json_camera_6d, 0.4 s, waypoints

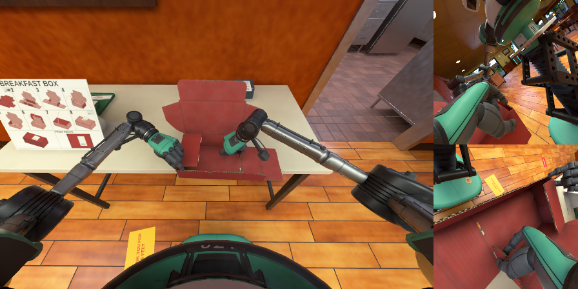R 93 31 629, 33 23 91, -89 40 22, 27, tips 19 32 124, 18 44 123, 0 102 124, -10 43 56, -22 42 51. L -143 81 527, 46 76 46, -68 -4 73, 22, tips 16 -21 125, 15 -72 126, 6 -43 72, -10 -40 65, -21 -39 58. Base. Head 0 48. Camera 1348, 0 -62 -79
{"right": {"position": [0.093, 0.031, 0.629], "rotation": [0.318, 0.886, -0.338, -0.888, 0.403, 0.223], "gripper": 0.027, "thumb": [0.019, 0.032, 0.124], "index": [0.018, 0.044, 0.123], "middle": [0.000, 0.102, 0.124], "ring": [-0.010, 0.043, 0.056], "little": [-0.022, 0.042, 0.051]}, "left": {"position": [-0.143, 0.081, 0.527], "rotation": [-0.575, 0.647, -0.501, -0.680, -0.037, 0.732], "gripper": 0.022, "thumb": [0.016, -0.021, 0.125], "index": [0.015, -0.072, 0.126], "middle": [0.006, -0.043, 0.072], "ring": [-0.010, -0.040, 0.065], "little": [-0.021, -0.039, 0.058]}, "base": [0.000, 0.000, 0.000], "head": [0.001, 0.836]}

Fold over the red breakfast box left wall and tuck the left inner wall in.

{"right": {"position": [0.098, 0.038, 0.637], "rotation": [0.324, 0.873, -0.363, -0.870, 0.426, 0.249], "gripper": 0.012, "thumb": [0.019, 0.060, 0.112], "index": [0.021, 0.025, 0.113], "middle": [0.002, 0.107, 0.125], "ring": [-0.010, 0.043, 0.056], "little": [-0.021, 0.042, 0.051]}, "left": {"position": [-0.142, 0.081, 0.529], "rotation": [-0.575, 0.646, -0.502, -0.680, -0.036, 0.732], "gripper": 0.043, "thumb": [0.014, -0.005, 0.124], "index": [0.015, -0.083, 0.126], "middle": [0.006, -0.044, 0.075], "ring": [-0.010, -0.040, 0.067], "little": [-0.021, -0.039, 0.059]}, "base": [0.000, 0.000, 0.000], "head": [0.002, 0.836]}
